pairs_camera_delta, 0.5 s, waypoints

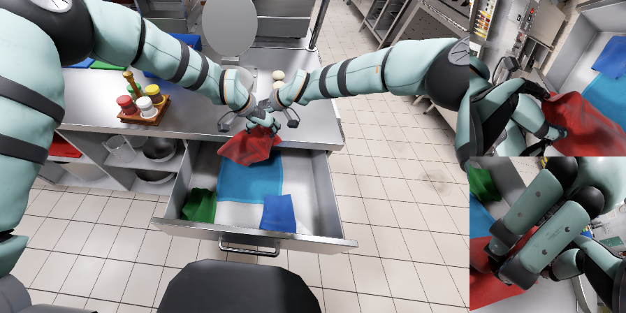R 76 -119 628, 2 34 94, -98 -16 8, 0, tips 13 30 105, 16 41 105, 4 31 102. L 81 -75 565, 4 34 94, -99 -11 8, 60, tips 13 -3 104, 18 -75 105, 3 -76 105. Base. Head 6 46. Camera 1326, -2 -57 -82

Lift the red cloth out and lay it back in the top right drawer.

R: position x=+0 y=+0 z=+0 thumb thumb_x=+2 thumb_y=+23 thumb_z=-9 index index_x=+1 index_y=-13 index_z=-5 middle middle_x=+0 middle_y=+0 middle_z=+0 | L: position x=-4 y=-7 z=-11 rotation rx=+0.0 ry=+0.1 rz=+0.1 grip=+1 thumb thumb_x=+1 thumb_y=+0 thumb_z=+0 index index_x=+1 index_y=+1 index_z=+0 middle middle_x=+1 middle_y=-4 middle_z=+0 | base forward=+0 left=+0 turn_left=+0.0 | head pan=+0.1 tilt=+0.0
